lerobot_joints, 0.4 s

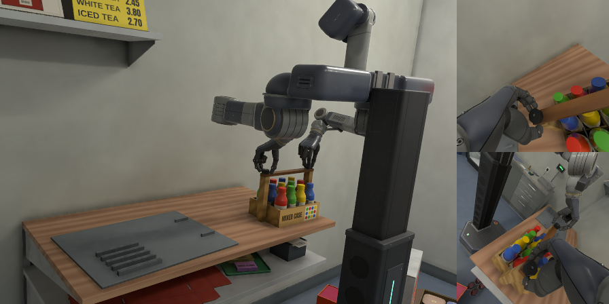R joints 63 77 -77 61 109 -105 -102, 453 -377 218, 0 1 -100, -25 97 1, 35, tips 15 22 124, 24 71 125, 7 71 125, -9 40 66, -21 39 60. L joints -11 88 -96 83 53 -96 109, 454 -110 218, 0 0 -100, -97 -26 0, 34, tips 15 -22 124, 24 -71 126, 6 -71 125, -10 -41 66, -21 -39 60. Torso joints 700. Base. Camera -626 956 564, 77 -61 -19, -61 -79 8
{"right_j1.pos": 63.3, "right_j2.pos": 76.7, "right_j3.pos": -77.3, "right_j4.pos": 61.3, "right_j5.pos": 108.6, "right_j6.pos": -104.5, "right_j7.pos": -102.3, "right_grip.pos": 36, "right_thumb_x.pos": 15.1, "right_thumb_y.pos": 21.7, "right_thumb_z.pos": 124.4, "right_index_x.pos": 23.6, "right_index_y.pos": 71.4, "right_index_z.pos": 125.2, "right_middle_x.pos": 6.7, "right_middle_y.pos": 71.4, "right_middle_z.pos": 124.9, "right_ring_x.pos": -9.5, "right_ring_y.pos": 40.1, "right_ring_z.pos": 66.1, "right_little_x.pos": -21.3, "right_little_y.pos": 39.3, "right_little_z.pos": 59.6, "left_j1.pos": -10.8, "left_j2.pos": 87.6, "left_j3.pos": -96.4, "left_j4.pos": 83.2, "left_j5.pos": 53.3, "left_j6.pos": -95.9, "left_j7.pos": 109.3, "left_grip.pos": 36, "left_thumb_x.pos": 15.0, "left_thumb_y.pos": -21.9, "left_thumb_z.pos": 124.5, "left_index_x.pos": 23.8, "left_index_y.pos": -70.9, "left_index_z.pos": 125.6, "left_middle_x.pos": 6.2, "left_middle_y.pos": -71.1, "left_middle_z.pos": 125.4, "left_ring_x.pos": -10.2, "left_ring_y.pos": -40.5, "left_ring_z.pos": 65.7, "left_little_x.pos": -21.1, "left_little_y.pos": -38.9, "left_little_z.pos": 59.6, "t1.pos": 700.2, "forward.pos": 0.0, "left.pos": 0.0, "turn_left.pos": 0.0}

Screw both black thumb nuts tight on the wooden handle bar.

{"right_j1.pos": 63.7, "right_j2.pos": 76.6, "right_j3.pos": -77.1, "right_j4.pos": 61.7, "right_j5.pos": 108.6, "right_j6.pos": -104.2, "right_j7.pos": -101.7, "right_grip.pos": 8, "right_thumb_x.pos": 17.7, "right_thumb_y.pos": 51.4, "right_thumb_z.pos": 114.3, "right_index_x.pos": 22.5, "right_index_y.pos": 56.8, "right_index_z.pos": 121.6, "right_middle_x.pos": 5.8, "right_middle_y.pos": 56.9, "right_middle_z.pos": 120.3, "right_ring_x.pos": -9.5, "right_ring_y.pos": 40.1, "right_ring_z.pos": 63.1, "right_little_x.pos": -21.3, "right_little_y.pos": 39.3, "right_little_z.pos": 56.6, "left_j1.pos": 1.3, "left_j2.pos": 89.1, "left_j3.pos": -98.3, "left_j4.pos": 93.7, "left_j5.pos": 51.0, "left_j6.pos": -74.5, "left_j7.pos": 83.3, "left_grip.pos": 7, "left_thumb_x.pos": 18.2, "left_thumb_y.pos": -57.3, "left_thumb_z.pos": 112.2, "left_index_x.pos": 21.9, "left_index_y.pos": -51.6, "left_index_z.pos": 120.4, "left_middle_x.pos": 5.7, "left_middle_y.pos": -52.8, "left_middle_z.pos": 118.9, "left_ring_x.pos": -10.2, "left_ring_y.pos": -40.5, "left_ring_z.pos": 63.2, "left_little_x.pos": -21.1, "left_little_y.pos": -38.9, "left_little_z.pos": 57.6, "t1.pos": 699.9, "forward.pos": 0.0, "left.pos": 0.0, "turn_left.pos": 0.0}
